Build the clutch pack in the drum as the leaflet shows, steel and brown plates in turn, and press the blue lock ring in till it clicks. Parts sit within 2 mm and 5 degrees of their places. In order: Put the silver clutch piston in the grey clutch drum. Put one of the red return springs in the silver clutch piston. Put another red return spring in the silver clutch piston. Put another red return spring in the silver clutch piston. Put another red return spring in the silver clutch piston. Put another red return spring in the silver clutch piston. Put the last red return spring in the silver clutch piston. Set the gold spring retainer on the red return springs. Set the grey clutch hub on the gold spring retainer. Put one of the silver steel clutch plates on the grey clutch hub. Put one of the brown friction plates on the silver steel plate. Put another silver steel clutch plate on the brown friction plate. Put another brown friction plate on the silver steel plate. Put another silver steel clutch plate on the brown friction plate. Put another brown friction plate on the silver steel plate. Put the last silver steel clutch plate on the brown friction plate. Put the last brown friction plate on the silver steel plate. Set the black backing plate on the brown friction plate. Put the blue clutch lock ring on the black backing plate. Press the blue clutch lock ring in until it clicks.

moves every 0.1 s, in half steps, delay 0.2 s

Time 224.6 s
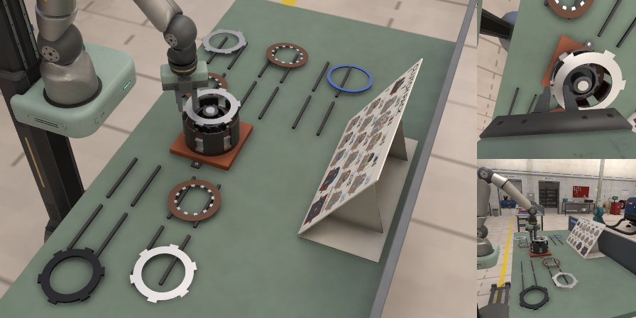C547 R463765538500600500599500512025e401651572

hold
hold
R500508500
R500516500
R500522500
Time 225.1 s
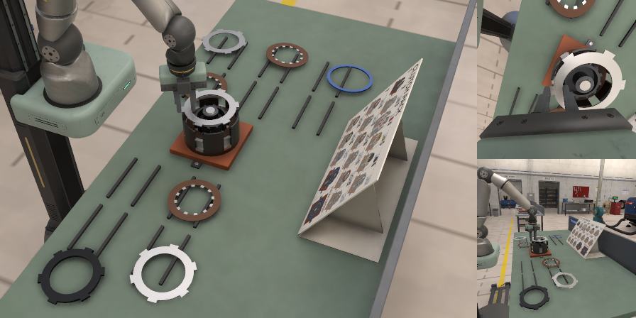C547 R463765538500600500599500512025e401651572

R500524500
R500520500
R500514500
R500508500
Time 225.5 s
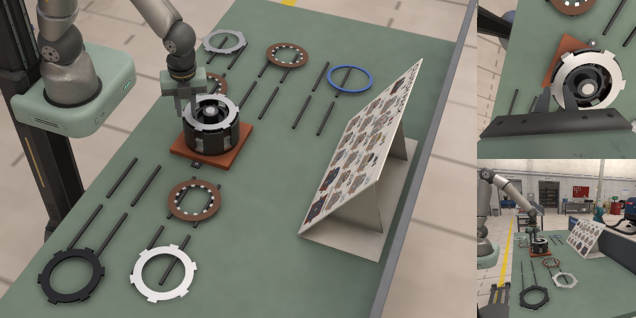C547 R463770538500600500599500512025e404652571

R500504500499500498510
R500502500500500500508
hold
hold
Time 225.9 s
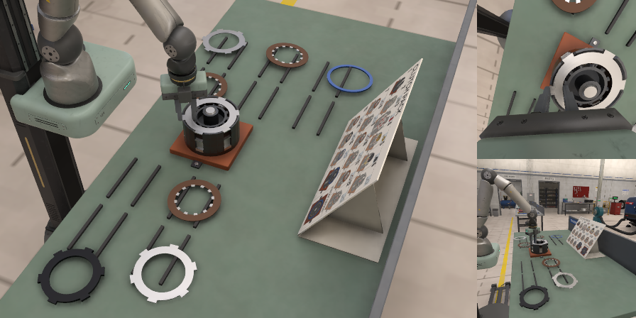C547 R463772538500600500599500512035e405652571

hold
hold
R500486500
R499472498
